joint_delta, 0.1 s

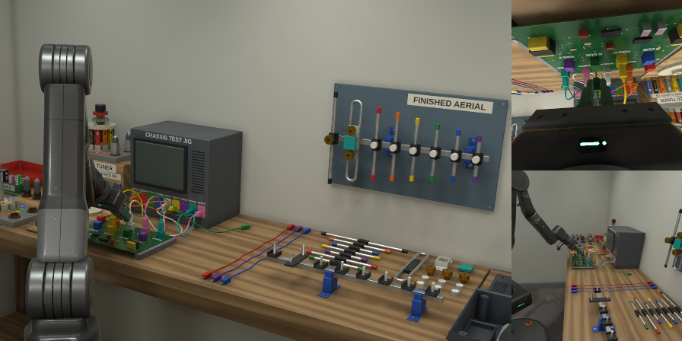R joints -84 28 114 -96 27 124, 212 507 81, 52 53 -67, -72 70 0, 12. Torso joints 320. Base. Camera 99 -1245 644, 26 94 -24, 97 -25 4

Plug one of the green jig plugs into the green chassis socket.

R504502499495498503488 B500500500
